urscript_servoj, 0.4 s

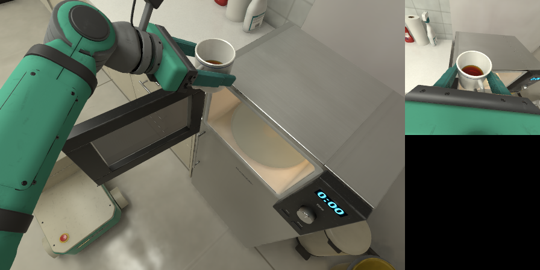R joints 2 100 -77 132 -126 59 -114, 307 572 1217, 16 85 -50, 98 -18 0, 79. Camera 548 283 1556, -33 38 -86, 65 75 9
servoj([0.0370, 1.7500, -1.3512, 2.2958, -2.2017, 1.0239, -1.9930])
rq_move(97)

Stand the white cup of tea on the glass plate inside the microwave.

servoj([0.1964, 1.6119, -1.4804, 2.2989, -2.2675, 0.8437, -2.1826])
rq_move(117)
